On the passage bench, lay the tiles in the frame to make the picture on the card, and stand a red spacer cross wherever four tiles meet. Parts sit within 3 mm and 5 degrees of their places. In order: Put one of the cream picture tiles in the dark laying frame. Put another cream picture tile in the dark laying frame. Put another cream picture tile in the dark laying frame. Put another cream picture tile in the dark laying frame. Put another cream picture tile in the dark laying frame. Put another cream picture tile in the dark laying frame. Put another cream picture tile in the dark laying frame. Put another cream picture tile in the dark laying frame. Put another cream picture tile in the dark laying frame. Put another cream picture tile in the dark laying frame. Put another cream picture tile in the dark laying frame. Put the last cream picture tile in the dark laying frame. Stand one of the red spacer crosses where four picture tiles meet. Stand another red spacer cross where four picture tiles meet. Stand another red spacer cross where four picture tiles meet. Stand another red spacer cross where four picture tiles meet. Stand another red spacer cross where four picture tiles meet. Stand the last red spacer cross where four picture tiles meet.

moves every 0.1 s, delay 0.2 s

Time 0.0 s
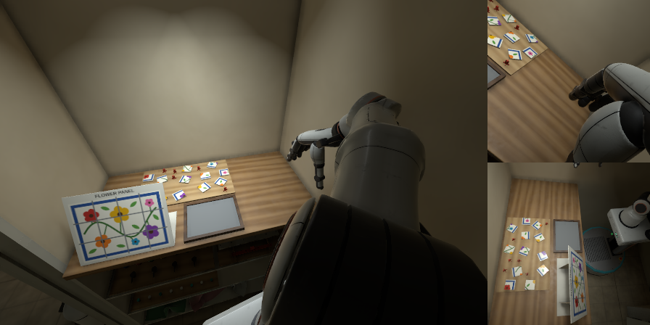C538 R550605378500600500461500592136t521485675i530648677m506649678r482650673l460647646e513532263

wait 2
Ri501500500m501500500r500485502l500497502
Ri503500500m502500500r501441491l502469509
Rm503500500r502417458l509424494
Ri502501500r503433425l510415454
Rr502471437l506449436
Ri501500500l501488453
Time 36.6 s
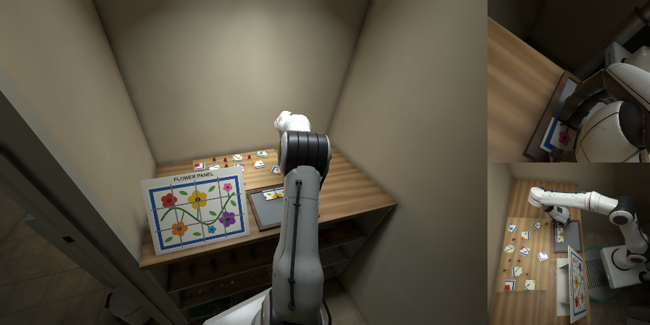C538 R554649401500600500524500403046t521533676i534600678m509600678r486557594l469556584e528556333

R490488505500482500500
R485488508500478500500
R480489510500474500500
R477490511501472499500
R476492511501471499500
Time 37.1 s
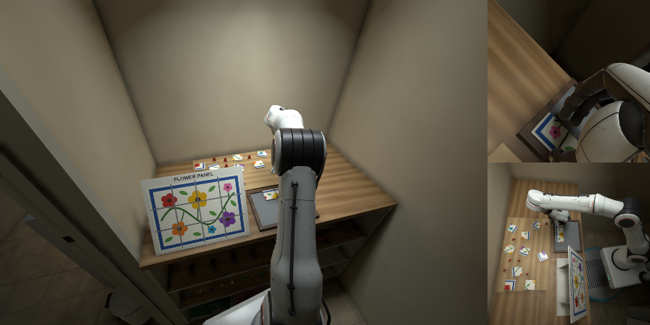C538 R548643405499600499557500418046t521533676i534600678m509601678r486557594l469556584e522552329

R476493511500470500500
R475494510500470500500
R475495510501471500500
R474495509501471500500
R474495508501471500500
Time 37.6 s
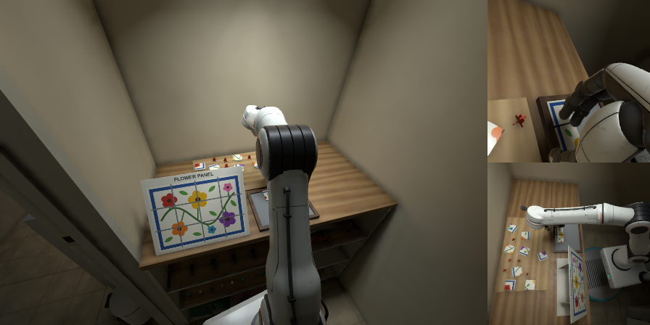C538 R534640411500600499593500462046t521533676i534600678m509601678r486557594l469556584e514546321

R474496508501470500500
R474497508501470500500
R475497507501471501500
R475497506501471501500
R474497506501471501500
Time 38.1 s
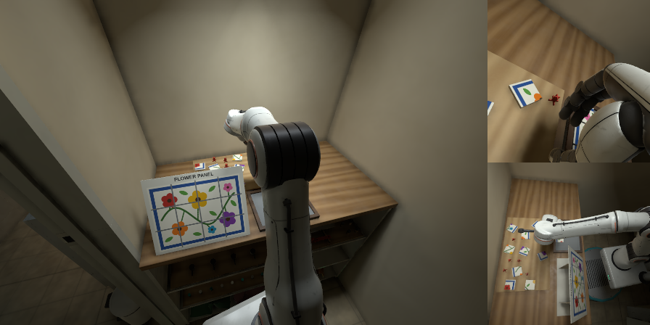C538 R520638416501600499598499519046t521533676i534600678m509601678r486557594l469556584e511541310

R473497506501470501500
R474498505501471501500
R474498504502471501500
R474498504501471501500
R475498504501471502500
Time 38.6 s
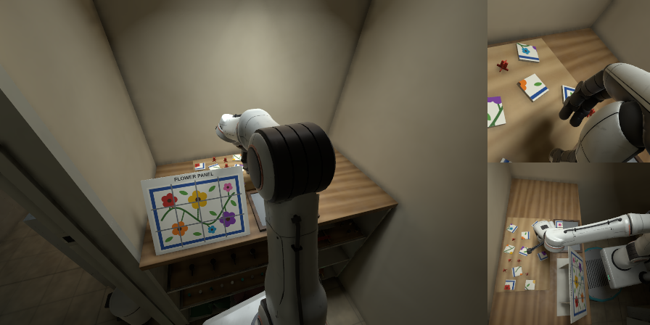C538 R505638420501600499572500569046t521533676i534600678m509601678r486557594l469556584e512537301

R474499504501470502500
R474499502501471502500
R474499502501471502500
R474499502501470502500
R476500502500473502500
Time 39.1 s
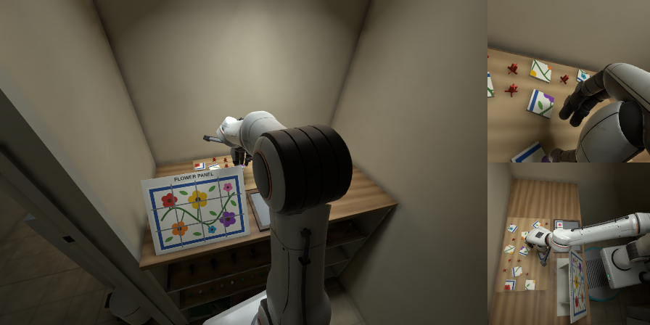C538 R490638422501600499523500597046t521533676i533600678m509601678r486557594l469556584e513535296

R479499501500475502500
R480500501501477502500
R481500501501478502500
R481500500500478502500
R480500500500478502500
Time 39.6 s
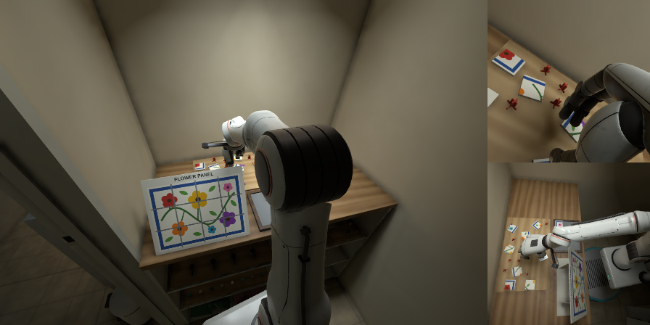C538 R477638423502600500475500597046t521533676i533600678m509601678r486557594l469556584e513536299

R479501499500478502500
R478501499499476502500
R476501498499473502500
R474502498499471502500
R473503497499470502500
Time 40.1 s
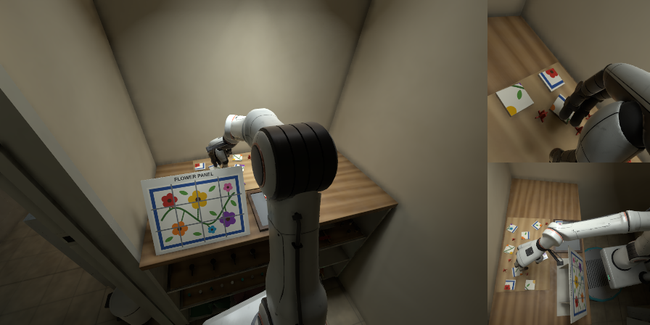C538 R465639422502600500434501575046t521533676i533600678m509601678r486557594l469556584e512539306

R473503497499470502500
R473504496499470502500
R474505495499471502500
R475507495499471502500
R479508495498472502500
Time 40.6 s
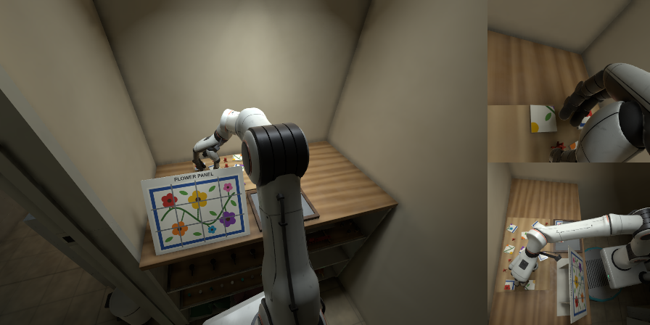C538 R450642421502600501404501527046t521533676i533600678m509601678r486557594l469556584e508546320

R483510495498476501500
R489510496498481501500
R494508497499486501500
R499505499499491501500
hold
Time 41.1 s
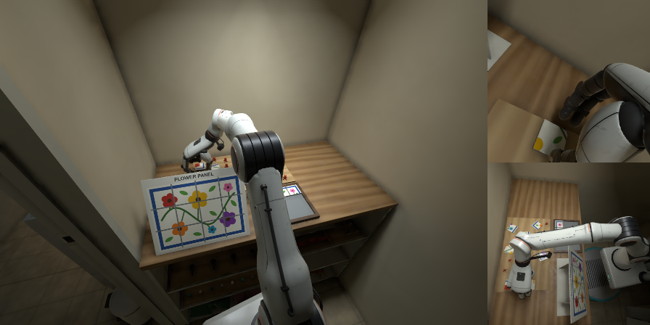C538 R441647418501600501401501485046t521533676i534600678m509601678r486557594l469556584e503557332

hold
hold
hold
R499505499
R498510499
R499512499
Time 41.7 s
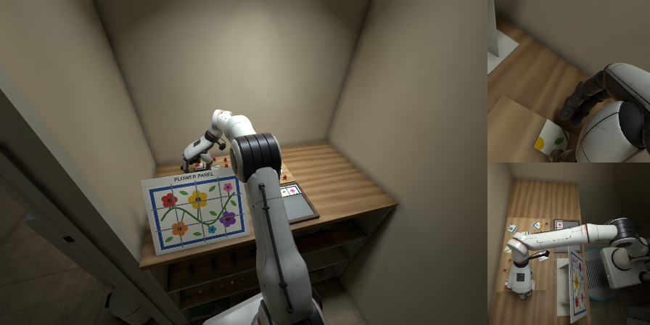C538 R441648419500600500402500482046t521533676i533600678m509601678r486557594l469556584e502559334

R500509499
R501506499
R501504499
hold
hold
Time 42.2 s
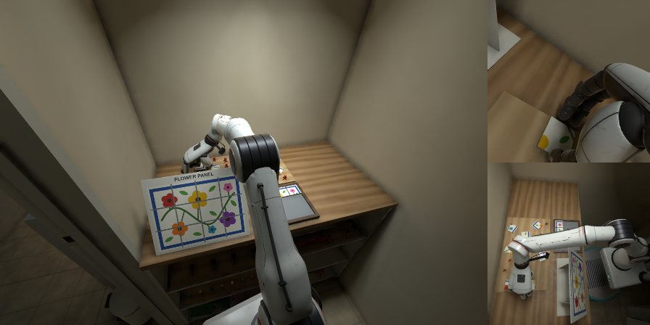C538 R441653418500600500402500482046t521533676i533600678m509601678r486557594l469556584e502560335

Rt500502500i500498500m500498500
Rt500508500i500492500m500492500
Rt500511500i500489500m500489500
Rt500507500i500493500m500494500
Rt500503499i500500499m500499499r500500499
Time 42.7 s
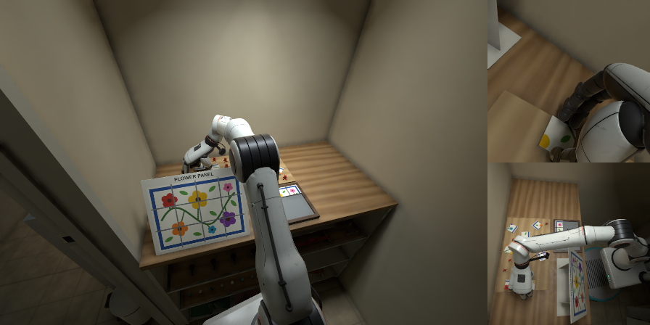C538 R441653418500600500402500482034t521538677i534593678m509595678r486557594l469556584e502560335

Rt501507498i500500499m499497498r500500496l501500497
R500499499t501509497i499499499m499496498l501501496
R500494499r500500496
R500490499r500500496l501501496
R501491499r500501496
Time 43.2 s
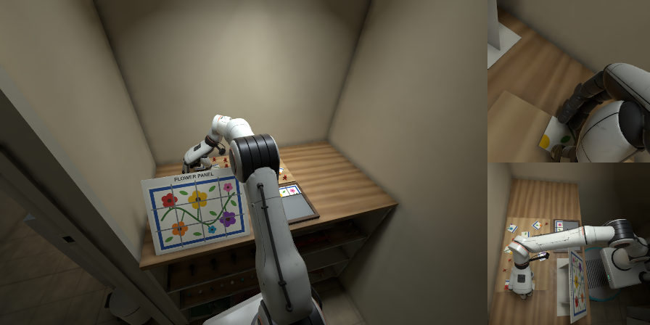C538 R441653418500600500402500482033t521539676i533592677m509595678r486557589l470557581e502560334

R501496499r500501496l501501497
Rr500501496l500501497
hold
R501498499500501500500r500501496l500501497
R502490499500506500500
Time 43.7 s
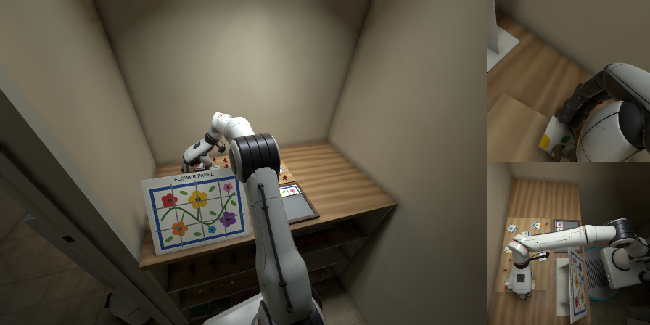C538 R441651418500600500402500482033t521539676i533592677m509595678r486558583l470558575e502559334

R504481500500512500500r499502498l500501497
R511472501501517500500
R519468501501522500500r499502499l500500499
R528468500500526500500
R535472499500529500500
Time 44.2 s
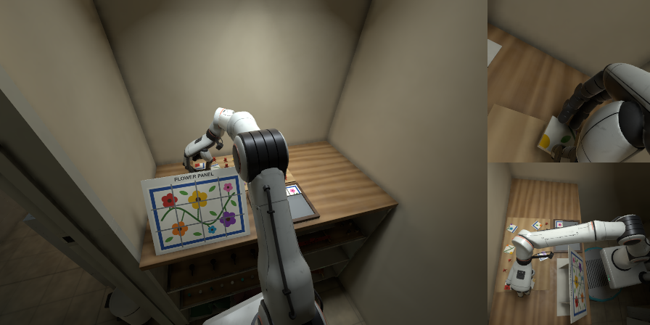C538 R445640419500600500400500508033t521539676i533593677m509596678r486560580l469560572e506550325

R540478498501529500500
R542481497501529500500
R545485495500530499500
R544488493500529499500
R545491492501529499500
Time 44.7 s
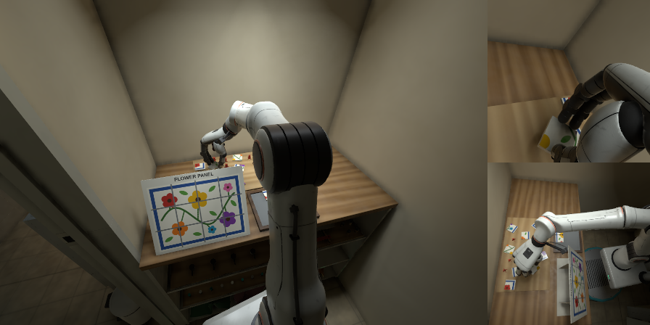C538 R467629418499600499420500560033t521539676i533593677m509596678r485560580l469559572e515538304

R545492490501529498500
R544495488500529498500
R544496487500530498500
R543498486500529498500
R542499485500528498500
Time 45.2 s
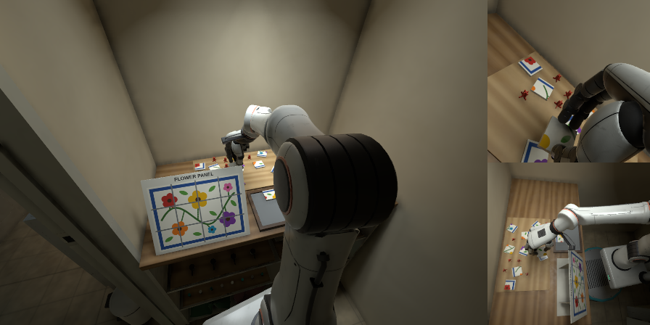C538 R491625413498600500466499594033t521539676i533593677m509596678r485560580l469559572e519532285

R541501484499527498500
R541502483499528498500
R541504482499528497500
R540506480499529497500
R540508478499530498500
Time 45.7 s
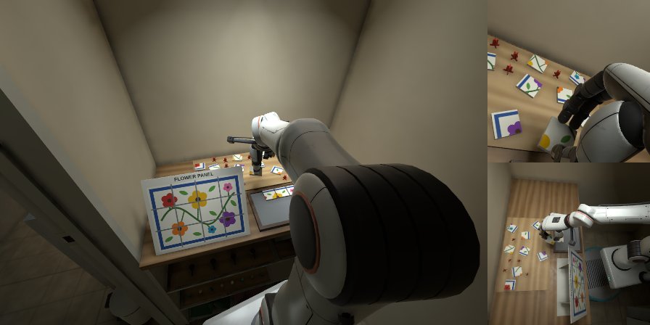C538 R513626404498600501519500598033t521539676i533593677m509596678r485560580l469559572e520532272

R539510477499530498500
R538513476498530498500
R536517475498530498500
R532522476498530497500
R527526479498529497500
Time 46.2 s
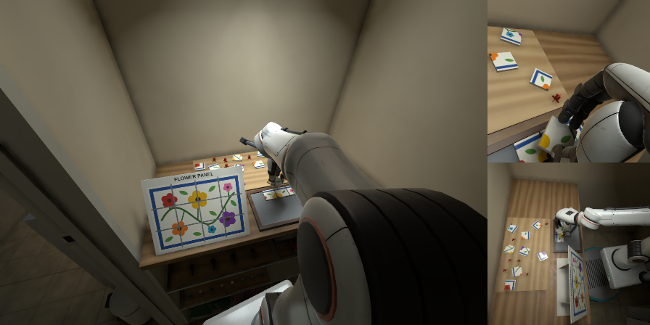C538 R534633391498600501570501571033t521539676i533593677m509596678r485560580l469559572e520532267

R520528484498527498500
R512526489499522498500
R506522494498517498500
R502515498498512499500
R500507500499506499500
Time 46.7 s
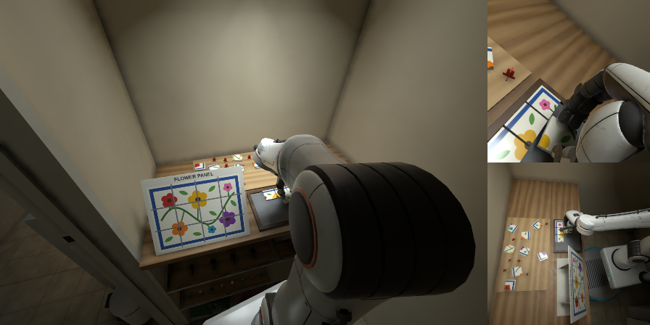C538 R544646384499600501594500533033t521539676i533593677m509596678r485560580l469559572e520532277

hold
hold
R500501499499500500500
R500504499500501500500
R500506499500501500500
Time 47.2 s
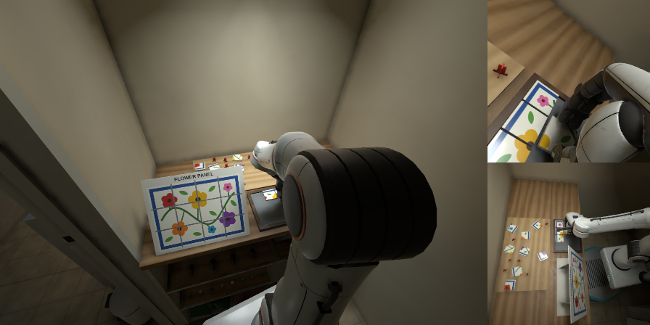C538 R544648384500600500596500527033t521539676i533593677m509596678r485560580l469559572e519532281

R500508499
R500505499
R500502499
R500500500
hold
